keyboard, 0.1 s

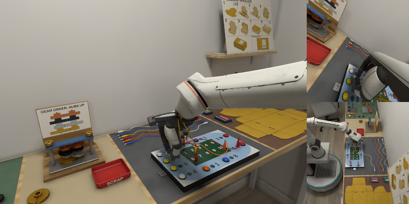R 50 376 562, 4 100 6, -30 -5 95, 0, tips 28 54 154, 26 77 157, 10 64 89, -14 61 79, -31 59 72. Base. Camera 419, -1 31 95, 100 3 0

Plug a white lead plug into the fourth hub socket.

> w1
